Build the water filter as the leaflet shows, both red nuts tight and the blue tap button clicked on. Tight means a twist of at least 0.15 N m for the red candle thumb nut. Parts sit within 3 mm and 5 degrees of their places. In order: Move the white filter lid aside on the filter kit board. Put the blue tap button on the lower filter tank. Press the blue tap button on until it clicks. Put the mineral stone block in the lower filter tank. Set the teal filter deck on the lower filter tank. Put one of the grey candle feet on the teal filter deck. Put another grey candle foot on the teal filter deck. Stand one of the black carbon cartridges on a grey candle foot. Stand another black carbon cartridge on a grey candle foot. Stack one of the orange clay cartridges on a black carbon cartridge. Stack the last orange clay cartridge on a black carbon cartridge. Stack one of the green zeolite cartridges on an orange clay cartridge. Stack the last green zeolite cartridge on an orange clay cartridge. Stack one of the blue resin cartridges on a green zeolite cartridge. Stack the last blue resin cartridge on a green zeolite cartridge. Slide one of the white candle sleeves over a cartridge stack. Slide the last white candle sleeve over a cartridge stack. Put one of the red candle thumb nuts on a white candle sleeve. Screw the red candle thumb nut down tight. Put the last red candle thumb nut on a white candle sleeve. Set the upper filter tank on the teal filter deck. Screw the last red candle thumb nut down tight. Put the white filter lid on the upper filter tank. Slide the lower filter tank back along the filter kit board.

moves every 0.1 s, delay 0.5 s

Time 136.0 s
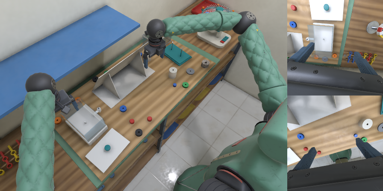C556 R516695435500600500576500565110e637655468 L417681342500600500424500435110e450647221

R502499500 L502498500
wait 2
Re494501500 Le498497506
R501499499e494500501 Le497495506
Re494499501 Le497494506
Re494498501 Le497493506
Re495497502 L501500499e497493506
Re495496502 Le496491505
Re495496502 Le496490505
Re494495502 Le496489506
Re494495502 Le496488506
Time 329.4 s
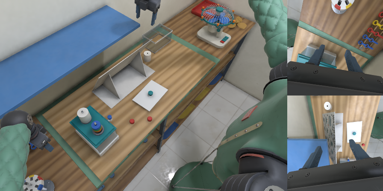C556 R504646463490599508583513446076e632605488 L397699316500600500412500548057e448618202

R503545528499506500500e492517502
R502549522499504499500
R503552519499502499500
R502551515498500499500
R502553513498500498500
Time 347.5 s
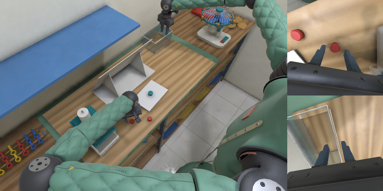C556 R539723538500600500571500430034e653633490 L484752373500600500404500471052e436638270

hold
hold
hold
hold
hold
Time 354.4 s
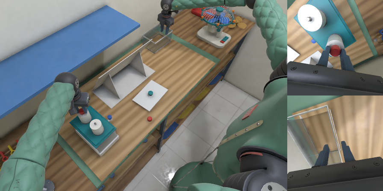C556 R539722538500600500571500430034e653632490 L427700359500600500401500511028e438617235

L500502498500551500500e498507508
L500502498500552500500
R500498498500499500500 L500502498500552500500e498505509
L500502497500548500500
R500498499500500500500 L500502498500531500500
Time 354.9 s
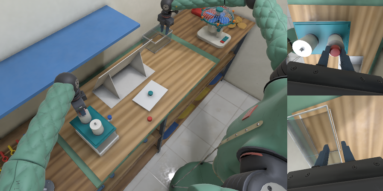C556 R539723538500600500571500430034e653632490 L427700359500600500450500587028e438618235

R500497499
hold
hold
L500502498500500500512
hold
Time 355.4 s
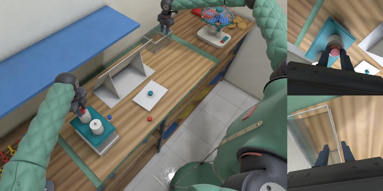C556 R539723538500600500572500430034e653633490 L427701359500600500536500593028e438619234

hold
L500499498
L501497498500499500500
L501495498500492500500e499498507
L500494499501483500500e499497509
L500495499500467500500e499498508
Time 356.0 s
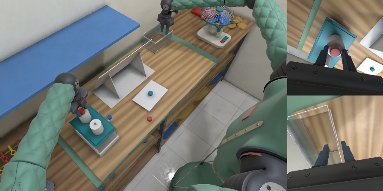C556 R539723538500600500571500430034e653633490 L427701359500600500540500592040e438620234

L500498499500453500500e498502509
L500499499500448500500
L500499498500447500500e499499508
L501500498500446500500
L501498499500446500500e499498508
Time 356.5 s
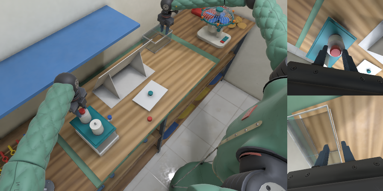C556 R539722538500600500571500430034e653633490 L427700359500600500529500596040e438619234

L501498499500445500500
L500499498500446500500e499499508
L500500498500445500500
L500498499500445500500e499499508
L501499499500446500500
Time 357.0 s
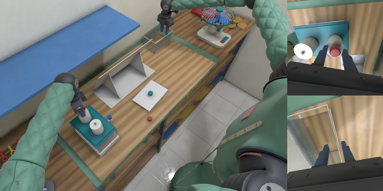C556 R539723538500600500571500430034e653633490 L427700359500600500442500581040e438618234

L501499498500446500500e498501510
L500499498500446500500e498500510
L500498498501446500500
L500499499501445500500e499500509
L500499499500445500500
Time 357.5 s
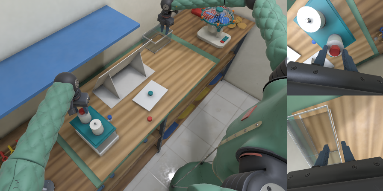C556 R539723538500600500571500430034e653633490 L427700359500600500400500496040e438616235

L501498499500445500500e499498510
L501499498500446500500
L501499498501446500500e499498509
L500499498501446500500
L500498499500446500500e499497509
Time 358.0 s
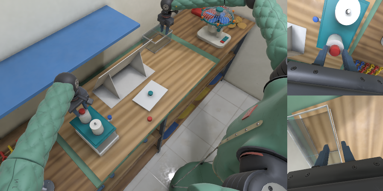C556 R539723538500600500571500430034e653632490 L427700359500600500448500414040e438615235

L500499499500446499500
L501498499500445500500e499497509
L501499498500449500500
L500498498500466500500
L500499498
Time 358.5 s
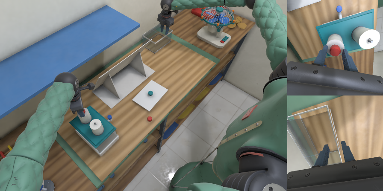C556 R539723538500600500571500430034e653633490 L427700359500600500543500410040e439612236

hold
L501499499500500500477
hold
hold
L500499498
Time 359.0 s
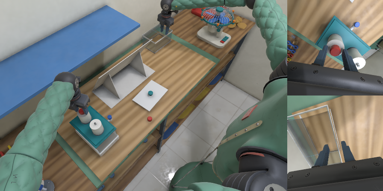C556 R539723538500600500571500430034e653633490 L427700359500600500597500475040e439611236

L500499498501502500500
L500501498501508500500
L500502498500517500500e498504509
L500502498500533501500
L500502498500546501500e498506508
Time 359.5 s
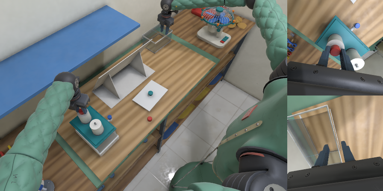C556 R539723538500600500571500430034e653633490 L427700359500600500597500476028e439611236

L500502498500552500500
L500502498500554500500e498507508
L500502498500555500500
L500502498500555500500e498506507
L500502498500556500500
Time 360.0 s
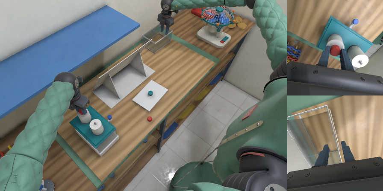C556 R539722538500600500571500430034e653632490 L427700359500600500588500452028e439611236

L500502498500555500500e498506507
L500502498500556500500
L500502498500555500500e498507508
L500502498500555500500
L500502498500556500500e498507507
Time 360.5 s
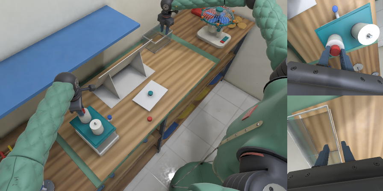C556 R539723538500600500571500430034e653633490 L427700359500600500510500401028e438613236

L500502498500555500500
L500502498500555500500e498506508
L500502498501554500500
L500502498500555500500e498506508
L500502498500555500500
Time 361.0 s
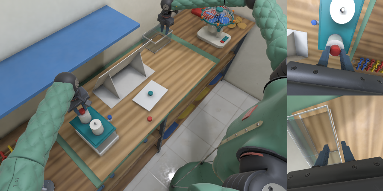C556 R539723538500600500571500430034e653633490 L427700359500600500423500436028e438615235

L500502498500555500500e499503507
L500502498500554500500
L500502498500555500500e498507508
L500502498500555500500
L500502498500555500500e498505508
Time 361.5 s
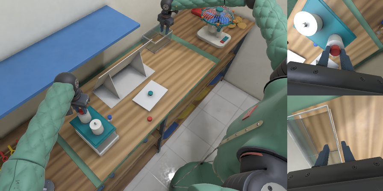C556 R539723538500600500571500430034e653632490 L427700359500600500404500529028e438617235

L500502498500555500500
L500502498500550500500e499503506
L500501498500532500500
L500501498500513500500
hold
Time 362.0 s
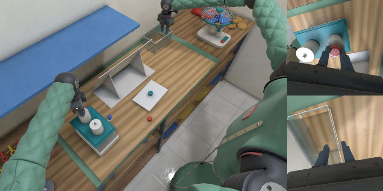C556 R539722538500600500571500430034e653632490 L427700359500600500472500596028e438619235

hold
L500501498500500500512
hold
hold
hold
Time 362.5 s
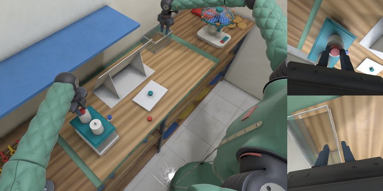C556 R539723538500600500571500430034e653633490 L427700359500600500539500592028e438619235

L501498498501498500500
L501497498501492500500
L501497498500483500500
L500497499500468500500
L500499499500454500500e498500511
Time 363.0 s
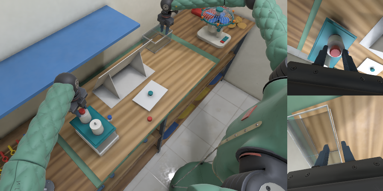C556 R539723538500600500571500430034e653633490 L427701359500600500540500592040e438619235

L500499498500447500500
L501498498500445500500e499497508
L501500498500445500500
L500498499500446500500e499499509
L500498499500446500500
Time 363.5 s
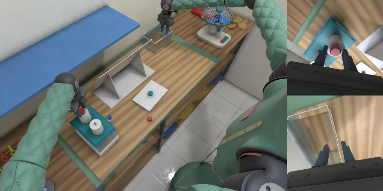C556 R539722538500600500571500430034e653633490 L427700359500600500515500599040e438619234

L500498499500446500500e498501510
L501500498500445500500e498501510
L501499498501445500500
L501500498501445500500e499500509
L500498498500446499500
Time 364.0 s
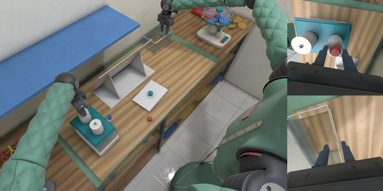C556 R539723538500600500571500430034e653633490 L427700359500600500426500568040e438617235

L500498499500446499500e499497509
L500499499500446500500
L500499499500445500500
L501499498500445500500e499499508
L500498498500445500500
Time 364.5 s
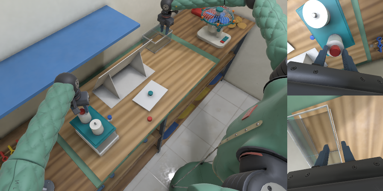C556 R539723538500600500571500430034e653632490 L427700359500600500403500475040e438616235

L501498499500446500500e499497509
L501499499500445500500
L500499499500445500500e499498508
L500499498500446500500
L500498498500444500500e499498508
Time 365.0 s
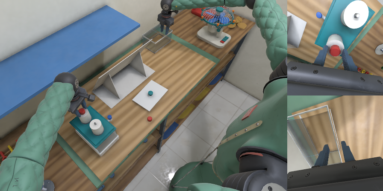C556 R539723538500600500571500430034e653633490 L427701359500600500467500406040e438614235

L501499498500445500500
L500499498501449500500e499499509
L500499498501468500500
L500498499500488500500
hold
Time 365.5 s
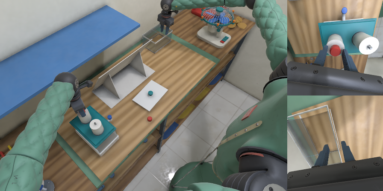C556 R539723538500600500571500430034e653633490 L427700359500600500560500420040e439612236

L501499499500500500477
hold
hold
hold
L500499498500502500500
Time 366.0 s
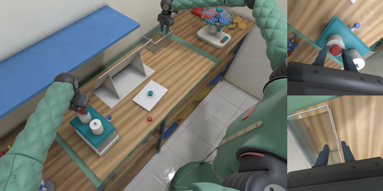C556 R539723538500600500571500430034e653633490 L427700359500600500597500477040e439610236

L500500498500508500500
L500502498500517501500
L500502498500532501500
L500502498500546500500e498506507
L500502498500553500500
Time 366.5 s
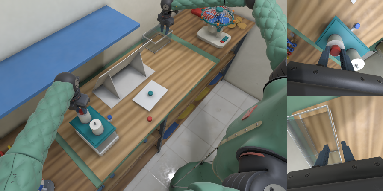C556 R539723538500600500571500430034e653633490 L427700359500600500597500477028e439610237

L500502498500556500500e498506506
L500502498500555500500
L500502498500554500500e498506507
L500502498500555500500
L500502498500555500500
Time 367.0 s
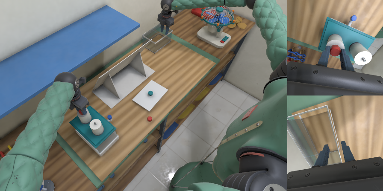C556 R539723538500600500571500430034e653633490 L427700359500600500579500438028e439612236

L500502498500555500500e498507507
L500502498500555500500
L500502498500555500500e498506507
L500502498500556500500
L500502498500556500500e498507508
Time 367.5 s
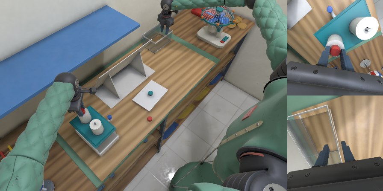C556 R539723538500600500571500430034e653633490 L427700359500600500491500400028e438613236

L500502498500555500500
L500502498500554500500e498506508
L500502498500554500500
L500502498500556500500e498506509
L500502498500555500500
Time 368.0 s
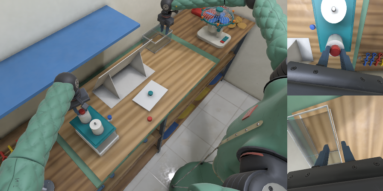C556 R539722538500600500571500430034e653632490 L427700359500600500412500452028e438616235

L500502498500556500500e499504506
L500501498500555500500
L500501498500554500500e498506509
L500501498500555500500
L500501498500555500500e498505508
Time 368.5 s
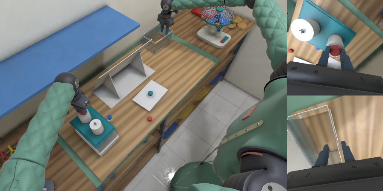C556 R539723538500600500571500430034e653632490 L427701359500600500412500547028e438617235

L500501498500551500500
L501501498500533500500
hold
hold
hold
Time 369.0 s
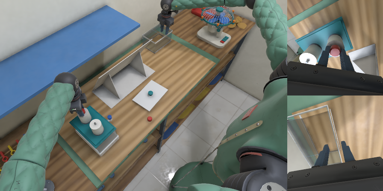C556 R539722538500600500571500430034e653632490 L427701359500600500491500600028e438619235

L500501498500500500511
hold
hold
hold
L501498498500496500500
L501496498500489500500e499498508
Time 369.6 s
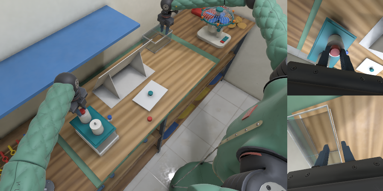C556 R539723538500600500571500430034e653632490 L427701359500600500539500592028e438619234

L501496499500475500500e499497509
L501497499500459500500e499498508
L500499498500449500500
L500499498500446500500e499500507
L500499499500446500500
